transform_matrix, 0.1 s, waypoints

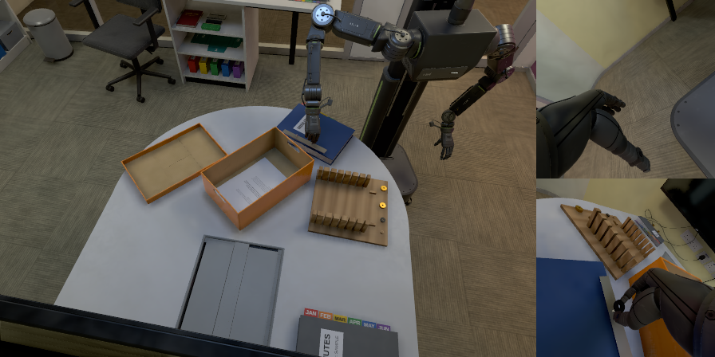R 248 -530 835, 0 -1 -100, 100 -3 0, 8, tips 12 23 104, 13 51 105, 6 37 60, -8 34 53, -18 33 48. L 106 245 502, 0 0 -100, -100 0 0, 81, tips 13 10 103, 18 -89 104, 3 -90 105, -11 -90 102, -24 -88 86. Base. Camera 1180 -835 1914, -57 7 -82, 10 100 1
right matrix: 0.034 0.999 0.001 0.248 0.999 -0.034 -0.010 -0.530 -0.010 0.002 -1.000 0.835; gripper: 0.008; thumb: 0.012 0.023 0.104; index: 0.013 0.051 0.105; middle: 0.006 0.037 0.060; ring: -0.008 0.034 0.053; little: -0.018 0.033 0.048
left matrix: -0.004 -1.000 0.001 0.106 -1.000 0.004 -0.001 0.245 0.001 -0.001 -1.000 0.502; gripper: 0.081; thumb: 0.013 0.010 0.103; index: 0.018 -0.089 0.104; middle: 0.003 -0.090 0.105; ring: -0.011 -0.090 0.102; little: -0.024 -0.088 0.086
base: 0.000 0.000 0.000

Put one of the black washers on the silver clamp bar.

right matrix: 0.034 0.999 0.009 0.250 0.999 -0.034 -0.040 -0.534 -0.040 0.010 -0.999 0.829; gripper: 0.000; thumb: 0.013 0.026 0.104; index: 0.013 0.048 0.104; middle: 0.006 0.036 0.061; ring: -0.008 0.034 0.054
left matrix: -0.004 -1.000 0.000 0.106 -1.000 0.004 -0.001 0.244 0.001 0.000 -1.000 0.502
base: 0.000 0.000 0.001
